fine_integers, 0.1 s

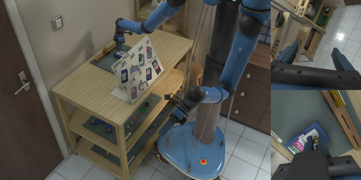R 64 -757 80, 14 -5 -99, -31 -95 0, 18. L 635 170 375, 81 -15 -57, -58 -34 -74, 94. Base. Camera 1245 651 1380, -50 -52 -69, -70 71 -4
6420,-75684,7958,30721,-4827,2291,1790,63522,16967,37452,-19674,14870,-11527,9400,0,0,0

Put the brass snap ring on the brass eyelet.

6369,-75326,7301,30821,-4684,2256,1191,63576,16941,37430,-19677,14872,-11522,9400,-4,-13,-2
